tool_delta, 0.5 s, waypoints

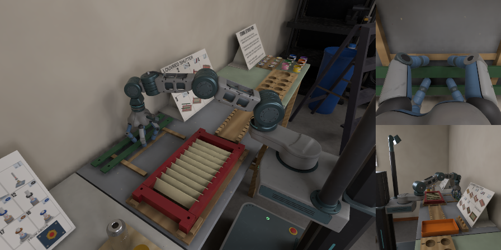R -204 670 812, 4 100 -3, -98 4 -19, 65, tips 0 -42 157, 42 0 158, 0 42 158, -42 0 158. Base. Camera 696, 0 59 81, 100 -1 0

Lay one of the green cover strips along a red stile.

R500500502500500500477t500511500i487500500m500488500r512500500 B500500500
